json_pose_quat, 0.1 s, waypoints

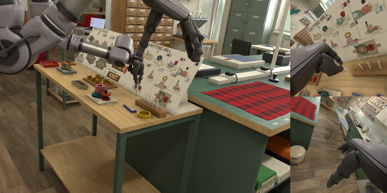R 429 -279 389, 1 0 -100, 100 0 1, 96, tips 15 -12 123, 26 105 124, 5 106 125, -16 106 122, -40 102 103. L 448 391 123, 7 11 -99, -54 -83 -13, 0, tips 15 -38 124, 21 -55 126, 5 -44 71, -11 -40 63, -27 -38 57. Base. Camera 303 -865 496, 14 93 -33, 99 -12 9
{"right": {"position": [0.429, -0.279, 0.389], "rotation": [0.003, 0.709, 0.705, 0.004], "gripper": 0.096, "thumb": [0.015, -0.012, 0.123], "index": [0.026, 0.105, 0.124], "middle": [0.005, 0.106, 0.125], "ring": [-0.016, 0.106, 0.122], "little": [-0.040, 0.102, 0.103]}, "left": {"position": [0.448, 0.391, 0.123], "rotation": [0.061, -0.956, 0.285, -0.019], "gripper": 0.000, "thumb": [0.015, -0.038, 0.124], "index": [0.021, -0.055, 0.126], "middle": [0.005, -0.044, 0.071], "ring": [-0.011, -0.040, 0.063], "little": [-0.027, -0.038, 0.057]}, "base": [0.000, 0.000, 0.000]}

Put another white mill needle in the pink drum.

{"right": {"position": [0.429, -0.279, 0.388], "rotation": [0.000, 0.707, 0.707, 0.000]}, "left": {"position": [0.401, 0.404, 0.148], "rotation": [0.067, -0.971, 0.231, -0.014], "thumb": [0.015, -0.040, 0.124], "index": [0.021, -0.051, 0.125], "middle": [0.005, -0.044, 0.072], "ring": [-0.011, -0.040, 0.064]}}
